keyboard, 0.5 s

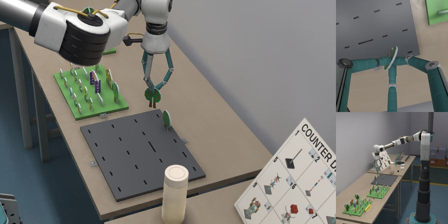R 8 968 1392, 0 100 1, 37 -1 93, 0, tips 0 -7 198, 3 3 198, -4 3 198. Base. Camera 1124, 3 60 80, 100 -5 0

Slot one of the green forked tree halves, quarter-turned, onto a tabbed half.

> a52 r10 w57 i1 q20 z43
